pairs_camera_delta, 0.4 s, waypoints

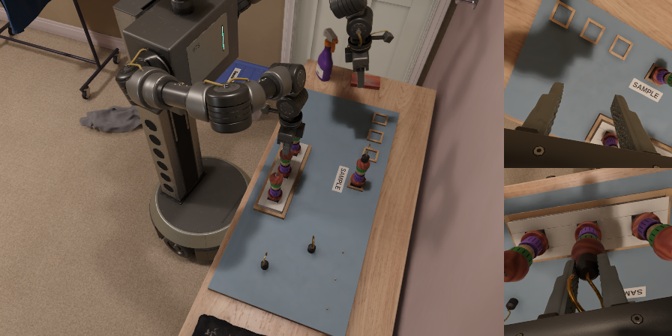R 112 -65 1355, 0 60 80, 29 -77 57, 23. L 351 -294 1378, 21 59 78, -11 80 -58, 55. Camera 1236, 0 -59 -81

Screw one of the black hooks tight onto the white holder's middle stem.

R: position x=+0 y=+0 z=+0 rotation rx=+0.0 ry=+1.6 rz=+2.2 grip=-10 | L: position x=+0 y=+0 z=+0 rotation rx=-0.2 ry=+0.2 rz=-0.1
